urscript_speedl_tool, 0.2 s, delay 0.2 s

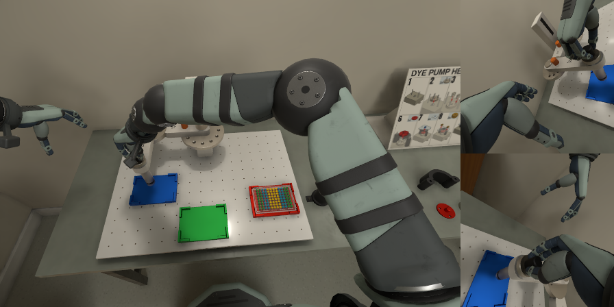R -249 460 336, -3 100 -1, -90 -3 43, 11, tips 10 28 104, 21 50 106, 3 53 105, -10 45 102. L -409 409 357, -1 100 1, -42 1 -91, 81, tips 12 10 103, 18 -89 104, 3 -90 105, -11 -90 102. Base. Head -6 53. Camera 652, 0 80 60, 100 0 0

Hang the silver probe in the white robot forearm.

speedl(in_tool([0.000, 0.000, 0.002, 0.00, 0.00, 0.00]), a=5) # right
rq_move(215) # right
set_thumb([-0.004, -0.028, 0.007]) # right
set_index([0.008, 0.017, 0.005]) # right
set_middle([0.003, 0.014, 0.003]) # right
set_ring([0.000, 0.005, 0.000]) # right
speedl(in_tool([0.030, -0.045, 0.010, 0.00, 0.00, 0.18]), a=5) # left
rq_move(73) # left
set_thumb([0.001, -0.036, 0.002]) # left
set_index([0.000, 0.036, 0.000]) # left
set_middle([0.000, 0.038, 0.000]) # left
set_ring([0.000, 0.034, 0.000]) # left
set_base([0.000, 0.000, 0.00])
set_head([0.00, 0.00])
